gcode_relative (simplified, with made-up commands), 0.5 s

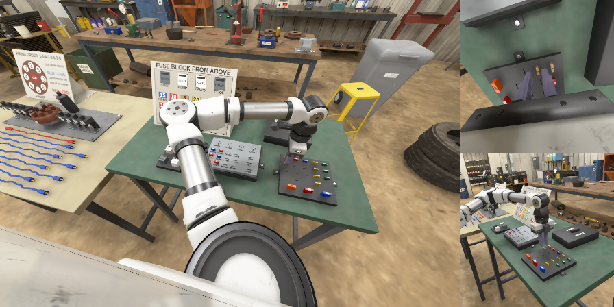R 661 -121 61, 0 1 -100, 100 -1 0, 20. Base. Camera 245 17 542, 62 15 -77, 23 -97 0

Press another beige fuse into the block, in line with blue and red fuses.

G91 G1 X0.1 Y-1.9 Z-9.3 A-0.2 B0.1 C0.0 S19.9
